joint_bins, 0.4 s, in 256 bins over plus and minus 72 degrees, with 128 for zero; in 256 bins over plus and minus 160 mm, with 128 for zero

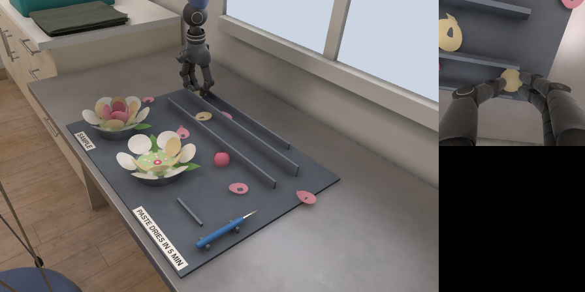R joints 73 34 -105 80 -61 -12 59, 806 -246 34, 4 -1 -100, 25 97 0, 23, tips 0 -22 176, 15 23 178, -15 23 178. Torso joints 921. Base. Camera -132 -900 634, 69 41 -60, 53 -85 3

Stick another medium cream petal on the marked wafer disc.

130 128 127 130 127 129 129 33 128 128 128 128 128 128 128 128 128 129 128 128 128
